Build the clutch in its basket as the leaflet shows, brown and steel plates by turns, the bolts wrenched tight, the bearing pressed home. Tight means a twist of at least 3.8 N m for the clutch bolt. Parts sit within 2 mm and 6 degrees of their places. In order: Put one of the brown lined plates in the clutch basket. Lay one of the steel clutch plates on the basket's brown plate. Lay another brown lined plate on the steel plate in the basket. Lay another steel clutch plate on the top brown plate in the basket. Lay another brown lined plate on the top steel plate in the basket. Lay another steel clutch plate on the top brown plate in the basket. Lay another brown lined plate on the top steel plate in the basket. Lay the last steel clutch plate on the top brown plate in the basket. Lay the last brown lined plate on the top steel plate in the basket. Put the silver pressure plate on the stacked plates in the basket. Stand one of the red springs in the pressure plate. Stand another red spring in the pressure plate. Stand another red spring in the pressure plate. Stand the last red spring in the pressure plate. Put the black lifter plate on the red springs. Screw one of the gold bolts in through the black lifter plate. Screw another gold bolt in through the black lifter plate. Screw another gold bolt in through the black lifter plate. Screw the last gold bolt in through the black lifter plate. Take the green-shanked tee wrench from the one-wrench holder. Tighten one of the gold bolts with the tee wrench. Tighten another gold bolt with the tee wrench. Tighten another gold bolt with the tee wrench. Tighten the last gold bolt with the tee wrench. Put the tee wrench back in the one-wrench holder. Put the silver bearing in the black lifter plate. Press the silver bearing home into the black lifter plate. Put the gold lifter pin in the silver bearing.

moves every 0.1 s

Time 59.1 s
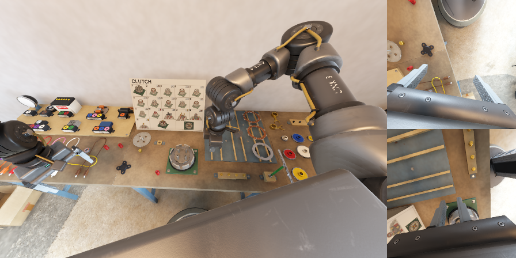C552 R524635328500600500496499400026e576538346 L395617290500600500447500415110e353524253 E485551

R555512522
R555512522
R556512523e554506479
R555512522e552506476
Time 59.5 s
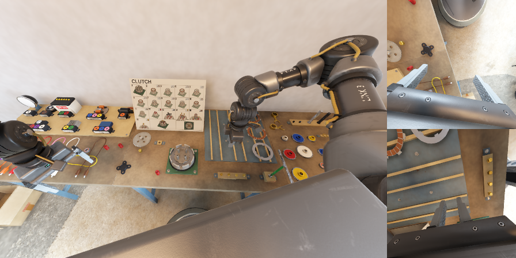C552 R548641338500600499496499400026e602543339 L395617290500600500447500415110e353524253 E485551

R554512522e545508475
R554512522
R555511523
R554512522e532514475
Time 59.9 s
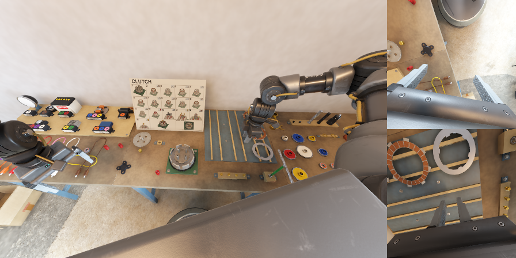C552 R572646348500600499496499400026e620547327 L395617290500600500447500415110e353524253 E485551

R555512522501499499500e529513476
R552511521
R539508516
R526506511
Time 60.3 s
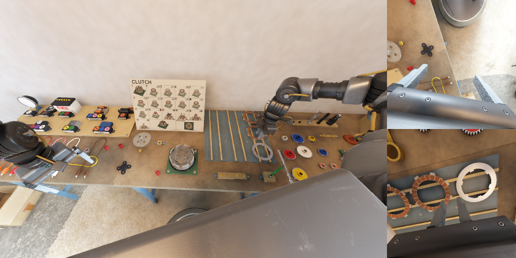C552 R593651356500600500496500400026e630551319 L395618290500600500447500415110e352524254 E485551

R512502506
hold
hold
R499500500500500500500
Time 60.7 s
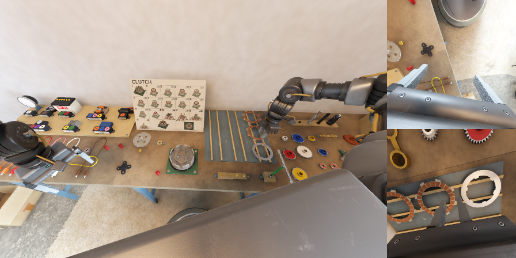C552 R596651358500600500496500400026e631552318 L395618290500600500447500415110e353524254 E485551

hold
R499501500
R499506500
R499511499
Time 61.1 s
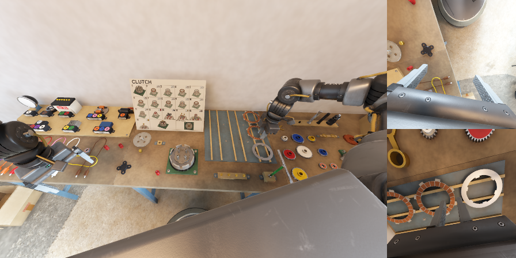C552 R596653358500600500496500400026e630552319 L395618290500600500447500415110e353524254 E485551

R500515499
R500517500
R500516500
R499512500500500500481
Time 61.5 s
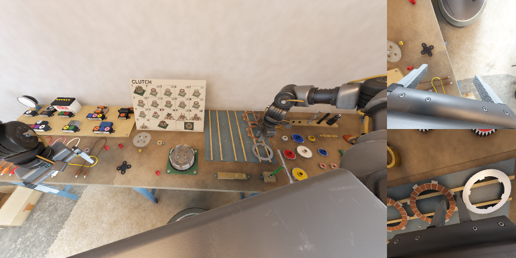C552 R596660358500600500496500400026e629556320 L395618290500600500447500415110e353524254 E485551

R500506499
hold
hold
R500499500
